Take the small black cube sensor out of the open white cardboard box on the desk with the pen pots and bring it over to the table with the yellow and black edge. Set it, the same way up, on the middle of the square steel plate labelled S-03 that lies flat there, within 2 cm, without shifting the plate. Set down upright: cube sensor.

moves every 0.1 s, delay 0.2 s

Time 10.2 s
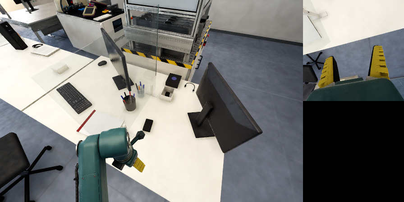C551 R476636276500600500590500456092e474602205

hold
B502500500
B507500500
B515500500
B522500500
B529500500
B536500500
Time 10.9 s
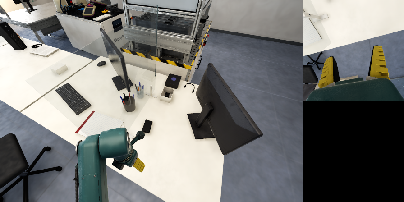C552 R476637276500600500590500456092e474601204

B542500500
B548500500
B553500500
B557500500
B561500500
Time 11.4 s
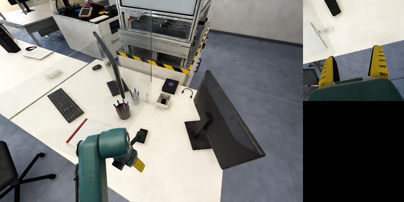C551 R476637276500600500590500456092e474602205

B565500500
B567500501
B569500501
B570500500
B571500500
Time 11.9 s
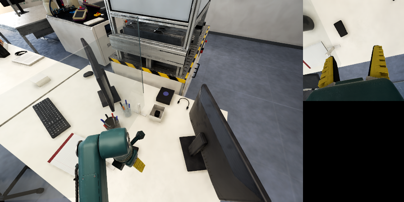C551 R476636276500600500590500456092e475602205

B570500500
B569500500
B567500500
B564500500
B561500500
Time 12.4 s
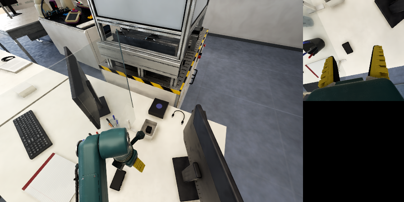C551 R476637276500600500590500456092e474602205

B557500500
B552500500
B547500500
B542500500
B535500500
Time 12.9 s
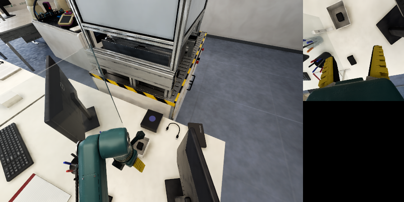C551 R476636276500600500590500456092e473602203

B528500500
B522500501
B515500501
B507500500
hold
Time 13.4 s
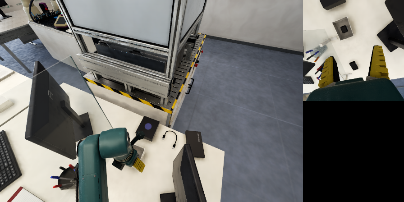C551 R476636276500600500590500456092e474602205

hold
hold
hold
R500505502501495500500
R500510504502490501494
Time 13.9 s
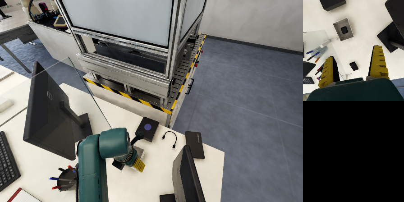C551 R476636276500600500590500456092e474602205

R501517506504483502500
R501523508506477502490
R500526509506474502500
R500526510506473502495
R500526510507473503500
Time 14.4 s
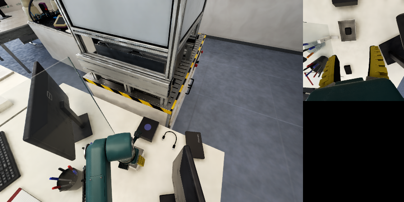C551 R477647280496600507599505491082e475605203

R501526509507473503495
R500526510507473502500
R500526510507473502495
R500527509507473502500
R501527509507473503495
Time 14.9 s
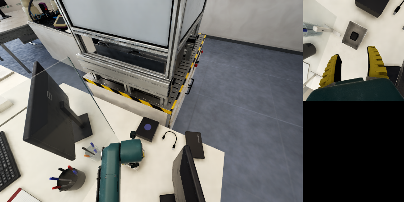C551 R477661285485598514590508542069e477610203

R500526510507472503500
R501526510507473502494
R500525509506474502500
R500524508506475502500
R501518507505481502500
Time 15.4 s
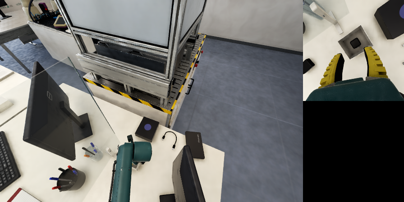C551 R477675290474596514561504579059e478613207

R501512504504487501500
R500506502502493500500
R500502500500498500497
R500500500500500500497
hold
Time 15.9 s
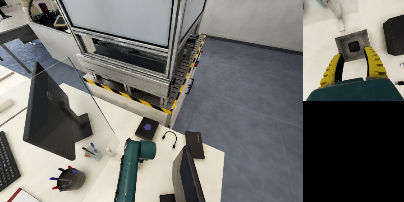C551 R477682293468594512537500593059e479614213

hold
hold
R498507502
R496516503
R494523503
R493527503
